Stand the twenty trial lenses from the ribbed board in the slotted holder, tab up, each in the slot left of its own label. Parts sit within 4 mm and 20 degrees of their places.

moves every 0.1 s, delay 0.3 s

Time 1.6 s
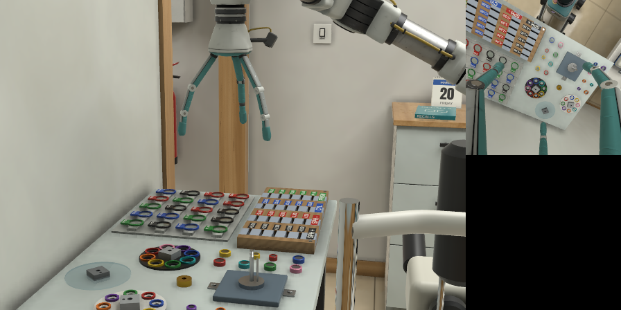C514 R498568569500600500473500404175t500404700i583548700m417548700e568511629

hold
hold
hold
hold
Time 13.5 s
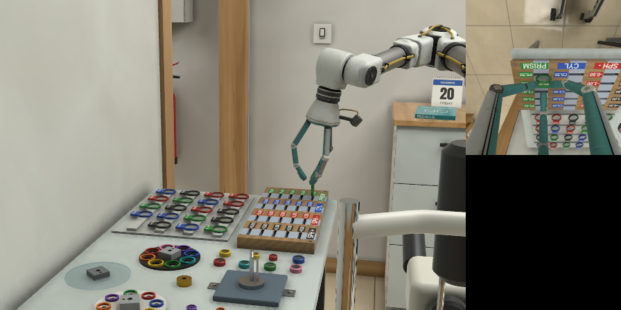C514 R547618657481598503434490425020t500482700i517510700m490506698e637539704

R502503502i495494498m499500500
R501504500501500501500
R501505499
R501506499
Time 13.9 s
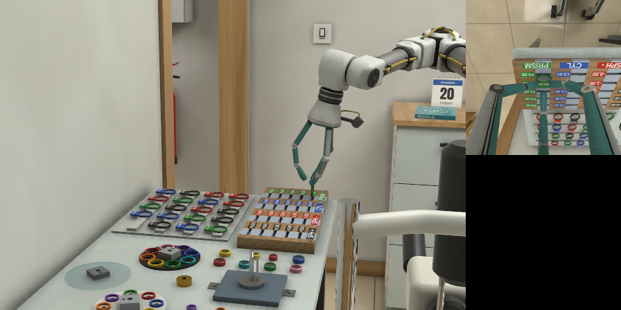C514 R547619659479598504434489426020t500482700i517510700m490506698e639540705

R501506499m501500500
R500507499
R500507498
R501507498
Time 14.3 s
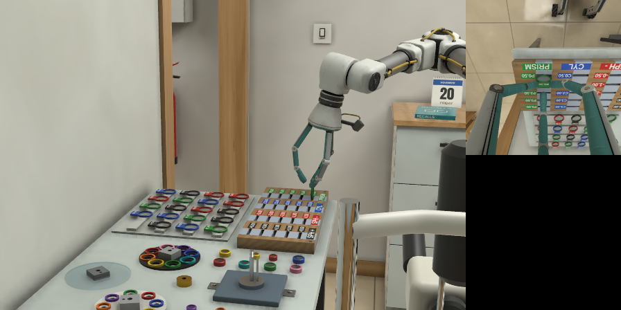C514 R547621659478598505434489426021t500482700i517510700m489506698e639541705

R501506498
hold
Rm499500500
hold
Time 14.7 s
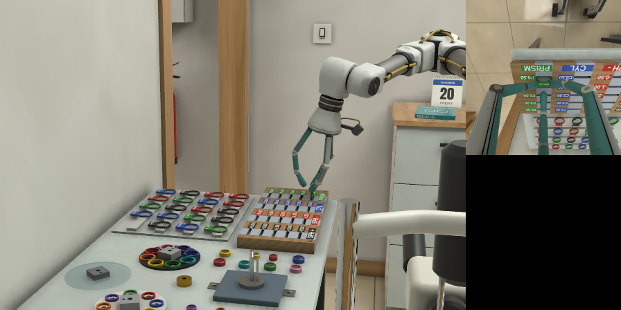C514 R547624659478598505434489426020t500482700i517510700m490506698e639542705

hold
Rt500503499i497496499
Rt500501500i499499500
Rt500499500i501500500
Rt500498500i501500500m499501500
Rt500498500i502501500m498501500
Rt500497500i502501500m497502500
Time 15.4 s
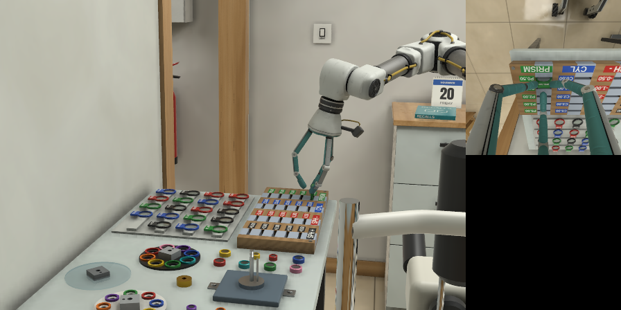C514 R547624659478598505434489426021t500481700i517511700m489506698e639542705

Rt500496500i504502500m494504501
Rt500497500i502500500m494504501
Rt500499500i500499500m495503501
hold
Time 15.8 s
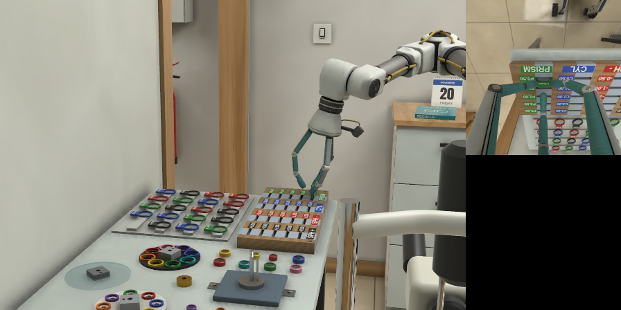C514 R547624659478598505434489426027t500478700i519512700m486508698e639542705

R499497499
R493491500m499500500
R485486502
R475485503
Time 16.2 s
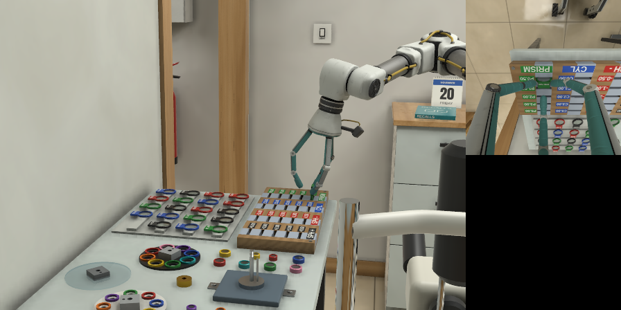C514 R547624659478598505434489426033t500476700i520512700m481511699e639542705

R465488503501500502500e477488494
R452493503501500504500
R442498503501500505500
R435502504501500506500
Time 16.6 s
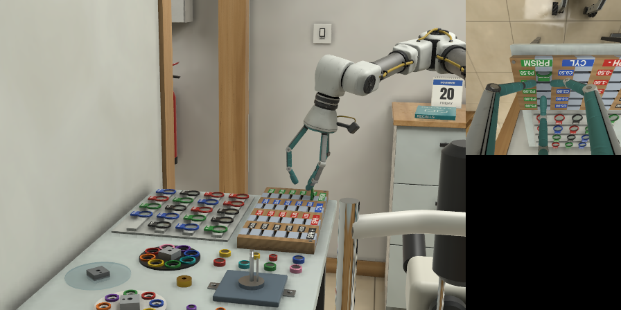C514 R542621660479598505434489426034t500476700i520512700m480511699e634539704

R432504504502500507500e455497485
R431504504502500507500e455498483
R431503503502500507500e456500482
R431503503502500507500e455503480
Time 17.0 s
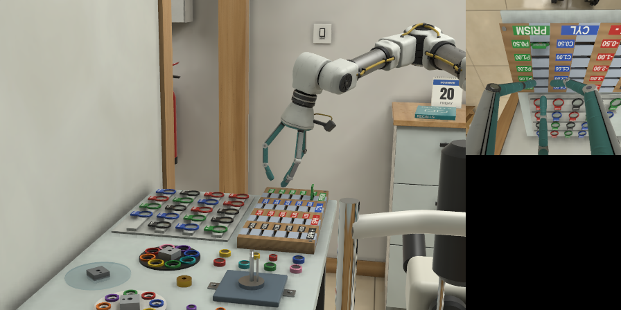C514 R524621661474596506434487426034t500476700i520512700m480511699e620537700

R431504503501500507500e456507478
R432504504502500507500e456508476
R432504504502500507500e457509474
R431504504502500508500
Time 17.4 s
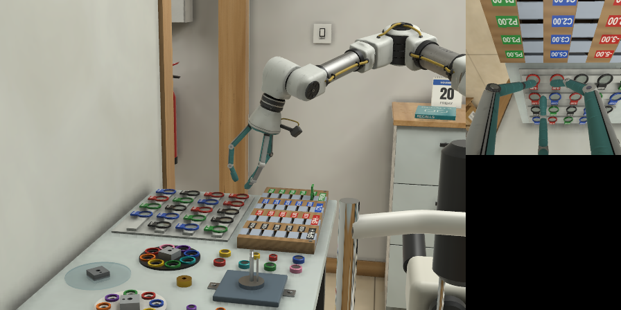C514 R501622663468594507435484425034t500476700i520512700m480511699e605537693

R431503503501500508500
R432503503501500508500
R433503503502500507500e457519462
R437503503502500507500e458520460
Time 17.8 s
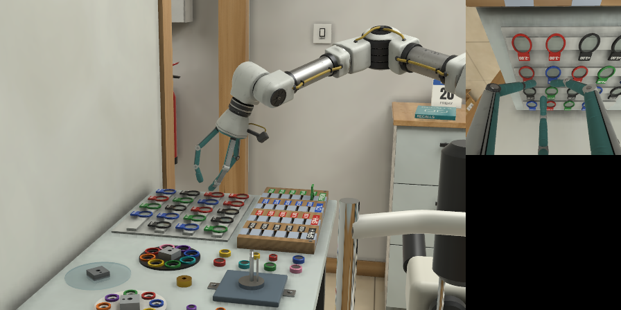C514 R478624664461592509437480425034t500476700i520512700m480511699e591540684

R444503502502500506500e462519459
R458502502
R471501501501500504500
hold
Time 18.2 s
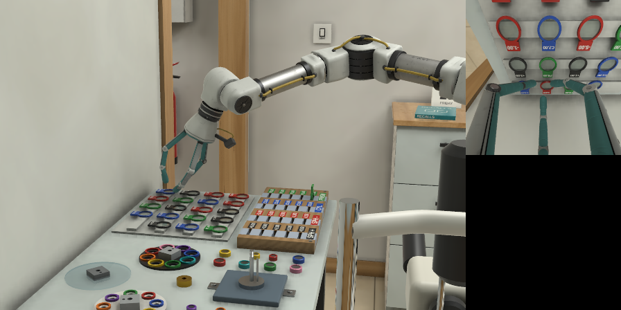C514 R456625665455589510438477425034t500476700i520512700m480511699e577545671

hold
hold
hold
R500503499
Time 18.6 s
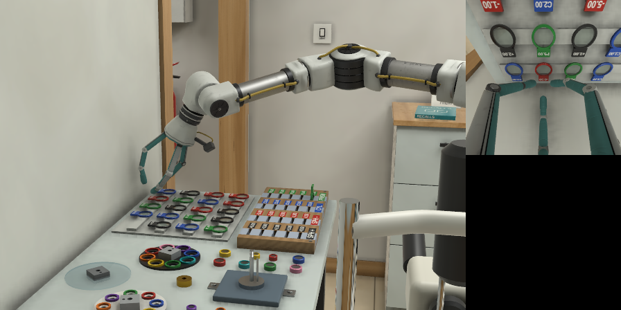C514 R446626666452587510439475425034t500476700i520512700m480511699e572548665

R498508499
R497513498
R497516498501500500500
R499515498
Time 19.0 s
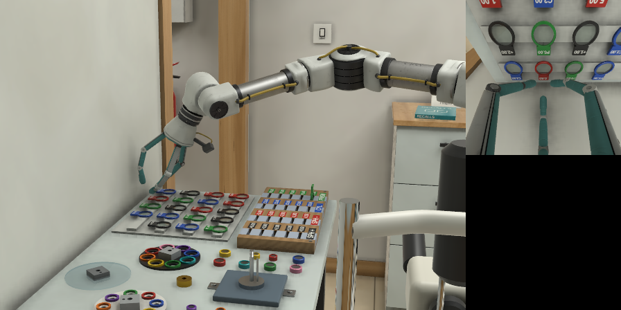C514 R445626666451587510439475425034t500476700i520512700m480511699e572549665

R500511499
R501506499
hold
hold
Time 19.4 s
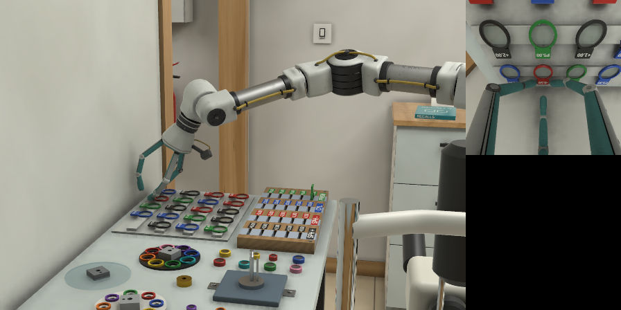C514 R444632666451587511439476424034t500476700i520512700m480511699e571552663

Rt500504499i497498499m502499500
Rt500506500i495497500m504498501
Rm504498500
Rt500501500i499499500m501500500
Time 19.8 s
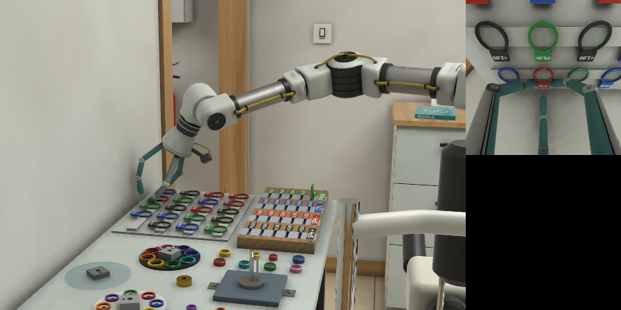C514 R444633666451587511439476424032t500477700i519511700m480511699e571553663

Rt500503498i495496497m504498498
hold
R502497498500500501500t500505499i494495498m505497499
R503491498501500503500i496495499
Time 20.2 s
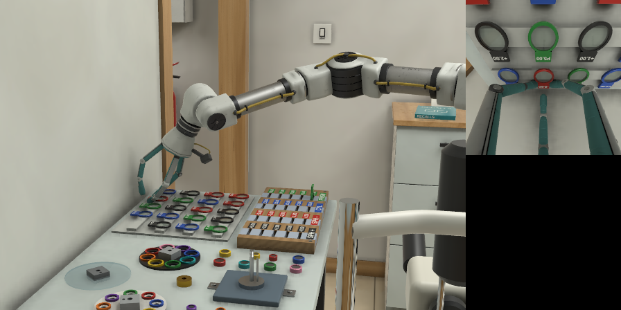C514 R444633666451587511439476424025t500481699i516511700m484509699e571553663

R505484497501500505500
R513480491502500508500e519485524
R523480483502500510500
R536485472502500511500
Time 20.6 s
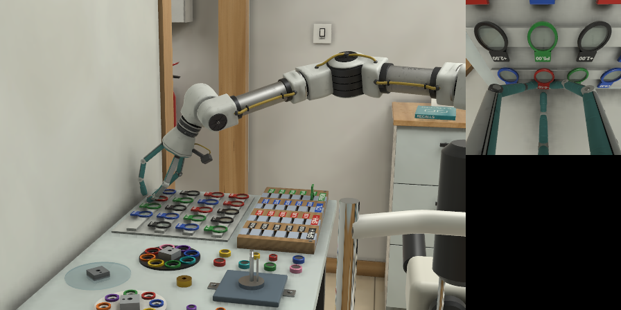C514 R444631666449586512440475424021t500482699i515511699m489507698e572552665

R546490463502500510500i496493499
R552494456501500509500
R554496454501499508500e531502529
R555497454501499507500e527504524
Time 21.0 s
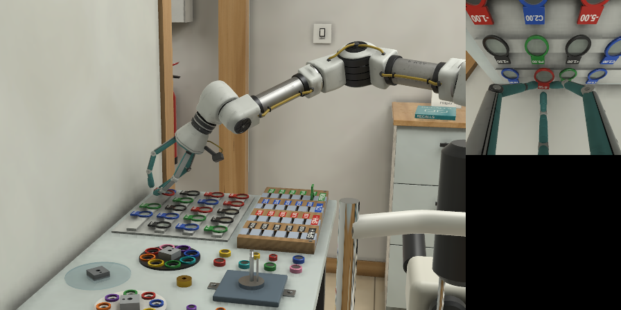C514 R453626660440579514443470424020t500482699i516511699m489506698e582547677

R555498455501499507500e522506519
R555499455501500507500e518509515
R554499455501500506500
R552499457501500506500
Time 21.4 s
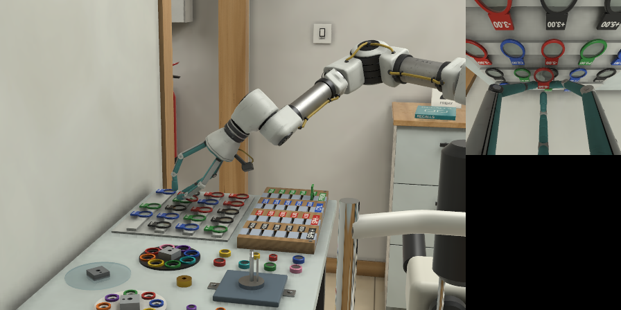C514 R470625646434573515446466423021t500482699i516510700m489506698e591548685

R549501461501500506500
R543507471502500507500e507517506
R536511480502500507500e507519506
R527514488501500506500e506518504
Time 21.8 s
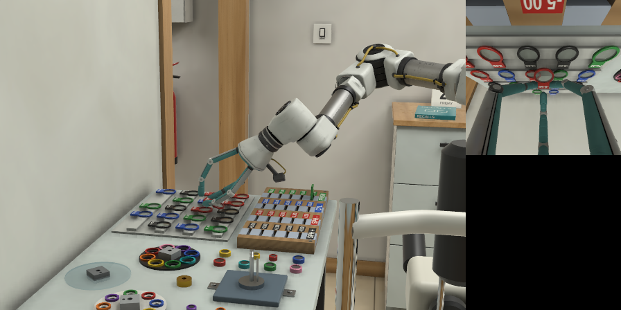C514 R486625632429568516448464422021t500482699i516510700m489506698e595551688

R519512492
R514505495
R510497497500500500500
R509491498500500497500
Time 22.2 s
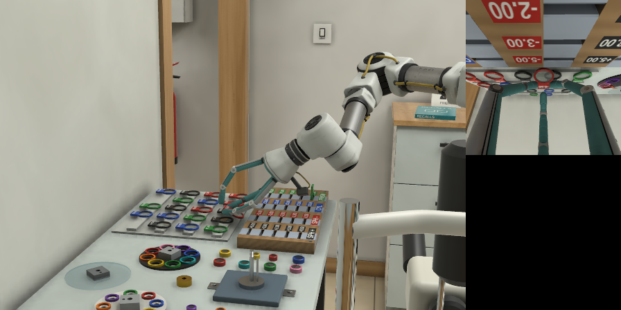C514 R496628627424563517451461422021t500482699i516510700m489506698e596557690

R507487498499500493500
R507486498498500487500
R507485497497500482500
R508485497496500479500e499463496
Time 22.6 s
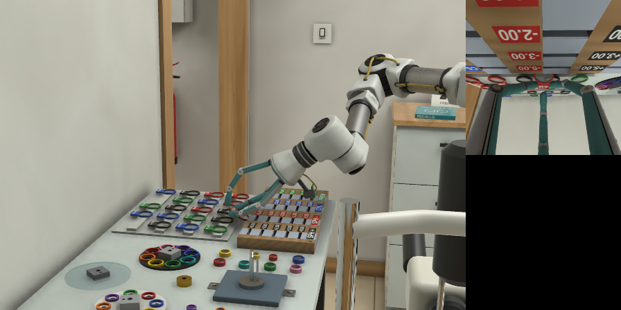C514 R499627627425565516450462422021t500482699i516510700m489506698e597556690

R509485496495500477500
R509485496495500477500
R509487496495500477500
R510488496495500477500
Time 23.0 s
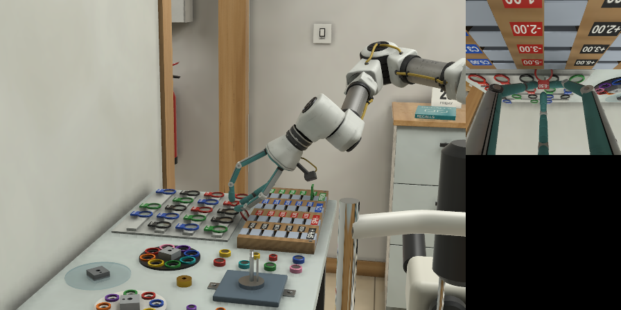C514 R502624626440579513443470424021t500481699i516510700m489506698e597545689

R511489496495500477500
R512490496495500476500
R514491494495500478500
R522493491496500484500e496489493
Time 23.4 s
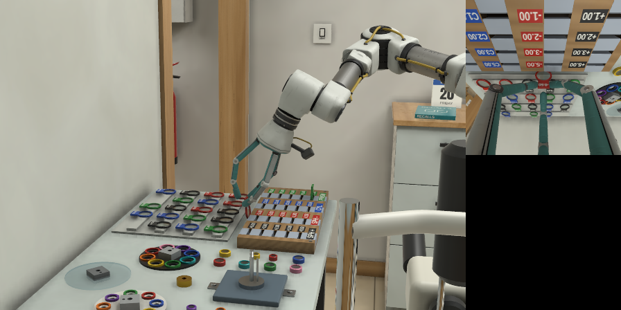C514 R507621626462592509437481425021t500482699i516510700m489506698e594536686

R533494486e505489500
R545495481
R552494478
R554496477
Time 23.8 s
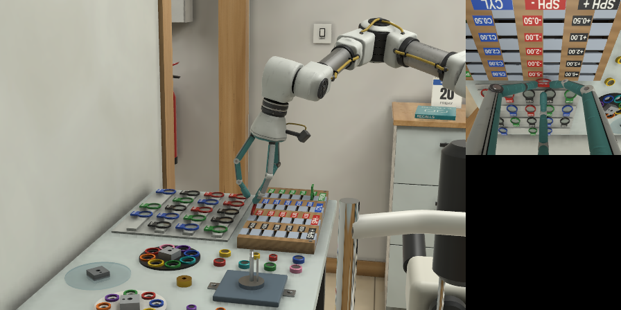C514 R514620623481598504434491425021t500482699i516510700m489506698e593532683

R550496478
R540497483
R529497487
R517498492e504497501
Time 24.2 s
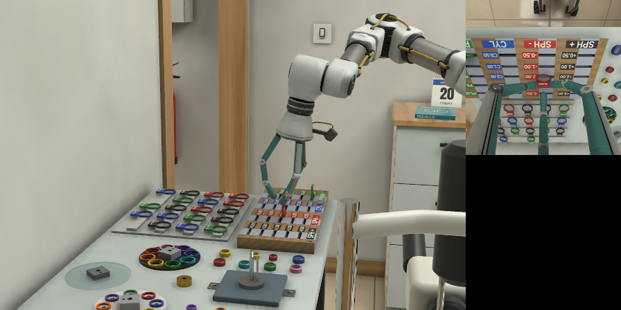C514 R530618617481598504434491425021t500481699i516510700m489506698e597530686

hold
hold
hold
hold
